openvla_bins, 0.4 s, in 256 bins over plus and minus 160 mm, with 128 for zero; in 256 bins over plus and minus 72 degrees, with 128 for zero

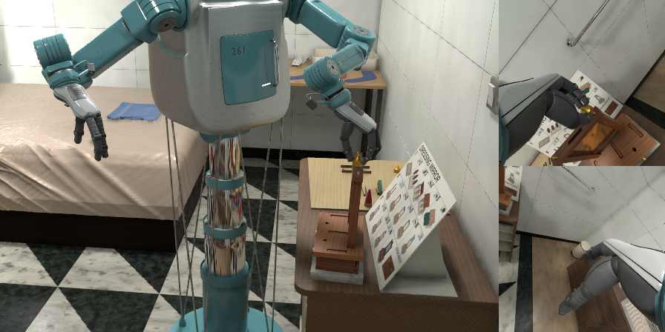R -355 -45 1263, -1 92 38, 65 30 -70, 96, tips 15 -12 123, 21 106 124, 4 106 125. L 265 -20 1393, -1 93 38, -93 -14 33, 18, tips 15 -31 124, 24 -64 125, 6 -65 125. Base. Camera 832, 1 -93 -38

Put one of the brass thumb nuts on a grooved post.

128 128 128 128 128 128 255 128 128 128 128 128 128 128 128 128 130 140 131 128 128 129 9 128 128 128 128 128 128 128 128 128 128 128 128
